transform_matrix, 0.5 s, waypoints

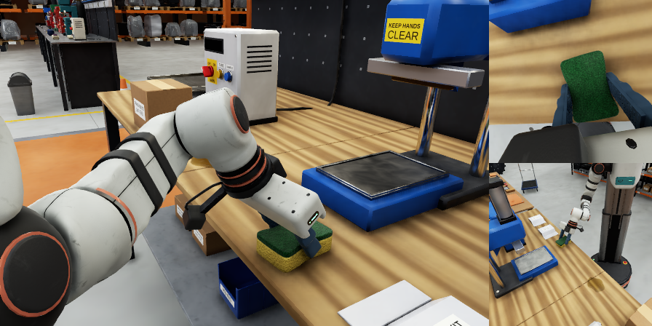R 395 -354 886, 43 -31 -85, -59 -81 0, 55. Camera -71 -432 1175, 89 26 -37, 28 -96 1
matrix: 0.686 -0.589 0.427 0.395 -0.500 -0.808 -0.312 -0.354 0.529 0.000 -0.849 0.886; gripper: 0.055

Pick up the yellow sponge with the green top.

matrix: 0.685 -0.591 0.426 0.392 -0.502 -0.807 -0.312 -0.358 0.528 -0.001 -0.849 0.886; gripper: 0.045
